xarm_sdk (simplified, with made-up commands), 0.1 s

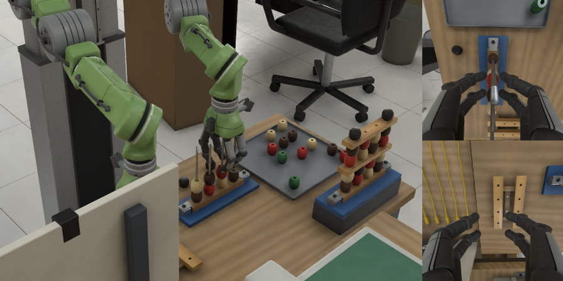R 554 -272 127, 0 0 -100, -1 100 0, 46, tips 18 -31 146, 18 31 147, -18 31 147, -18 -31 147. L 471 23 103, 0 0 -100, 100 0 0, 22, tips 19 19 147, 18 -19 146, -18 -19 147, -18 19 146. Base. Camera 1361 -853 1019, -60 57 -57, 67 74 3
right.set_servo_cartesian([554.0, -271.9, 126.9, 179.7, 0.0, -179.4])
right.set_gripper_position(307)
right.move_thumb(18.4, -30.7, 146.3)
right.move_index(18.4, 30.8, 146.5)
right.move_middle(-18.4, 30.8, 146.5)
right.move_ring(-18.4, -30.7, 146.5)
left.set_servo_cartesian([470.6, 23.1, 103.4, 179.8, 0.0, 90.2])
left.set_gripper_position(149)
left.move_thumb(18.6, 19.3, 146.8)
left.move_index(18.4, -18.8, 146.4)
left.move_middle(-18.4, -19.3, 146.6)
left.move_ring(-18.4, 19.3, 146.5)
base.move(0.0, 0.0, 0.0)

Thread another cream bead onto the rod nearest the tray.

right.set_servo_cartesian([554.2, -272.0, 126.8, 179.8, 0.0, -179.4])
right.move_thumb(18.4, -30.5, 146.3)
right.move_index(18.4, 31.4, 147.2)
right.move_middle(-18.4, 31.4, 147.2)
right.move_ring(-18.4, -31.1, 147.2)
left.set_servo_cartesian([471.0, 23.3, 108.7, 179.7, 0.0, 90.2])
left.set_gripper_position(151)
left.move_thumb(18.7, 19.4, 146.7)
left.move_index(18.4, -19.1, 146.4)
left.move_middle(-18.4, -19.4, 146.6)
left.move_ring(-18.4, 19.4, 146.4)
